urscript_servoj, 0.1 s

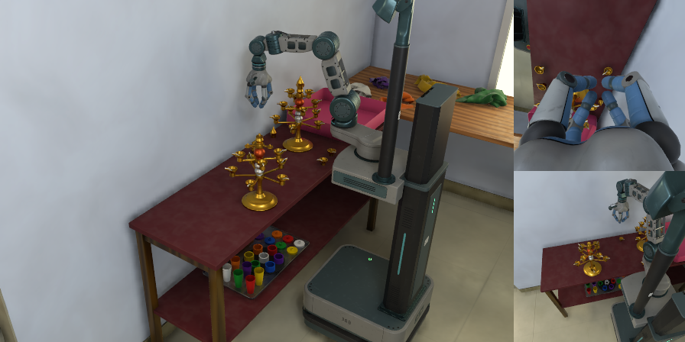R joints 12 -27 14 89 -2 77 44, 591 71 300, -1 1 -100, 89 -45 -1, 20, tips 0 -20 158, 19 0 157, 0 20 158, -19 0 157. Torso joints 594. Base. Camera -702 1896 1273, 50 -70 -51, -81 -58 0
servoj([0.2041, -0.4694, 0.2413, 1.5588, -0.0350, 1.3470, 0.7712])
rq_move(223)
set_thumb([0.000, -0.020, 0.158])
set_index([0.019, 0.000, 0.157])
set_middle([0.000, 0.020, 0.158])
set_ring([-0.019, 0.000, 0.157])
set_torso([0.594])
set_base([0.000, 0.000, 0.0000])

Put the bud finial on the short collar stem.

servoj([0.1179, -0.2902, 0.3469, 1.4880, 0.0019, 1.3092, 0.6772])
set_thumb([0.000, -0.020, 0.157])
set_index([0.020, 0.000, 0.157])
set_middle([0.000, 0.020, 0.157])
set_ring([-0.020, 0.000, 0.157])
set_base([0.000, 0.000, 0.0007])
